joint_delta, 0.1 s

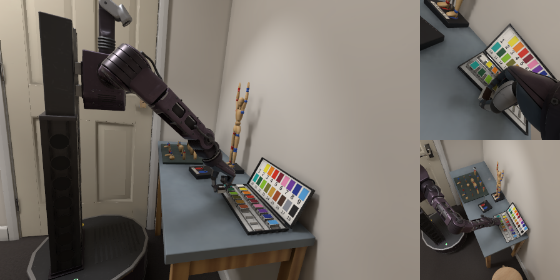R joints 58 97 -98 95 73 -14 22, 360 -511 41, 0 0 -100, 99 -15 0, 15, tips 13 20 104, 13 58 105, 5 37 54, -8 35 48, -18 33 44. Torso joints 593. Base. Camera -20 -992 345, 53 82 -22, 85 -52 12

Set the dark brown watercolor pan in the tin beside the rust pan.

R493458518347846483161485t501510497i501490497r500500500l500501500 B500500500
